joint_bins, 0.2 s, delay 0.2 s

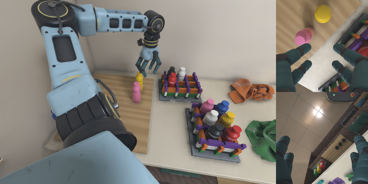R joints -8 126 23 119 -53 83 127, 379 -285 1163, 0 0 -100, 0 100 0, 112, tips 19 -66 131, 19 66 131, -19 66 131, -19 -66 131. L joints 15 114 -19 103 -71 82 10, 374 502 1091, -1 4 -100, 100 8 0, 39, tips 19 28 131, 19 -27 131, -19 -28 131, -19 28 131. Torso joints 752. Base. Head 62 45. Camera 91 73 1455, 33 62 -71, 88 -47 0

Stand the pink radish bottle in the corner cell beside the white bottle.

128 128 128 128 128 128 128 255 128 128 128 128 128 128 128 128 128 128 128 128 145 139 102 137 135 118 122 89 128 128 128 128 128 128 128 128 128 128 128 128 128 128 128 128 128 128
